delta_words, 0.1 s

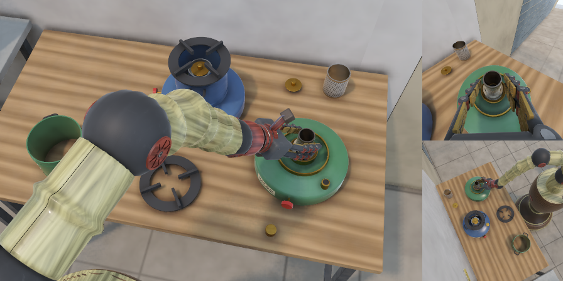R 188 1007 584, 65 67 35, 48 0 -88, 58. Camera 1151, -4 86 50, 100 5 0

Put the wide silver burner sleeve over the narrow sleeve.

R left 11 up 34 near 1 tipaway 0 open 40
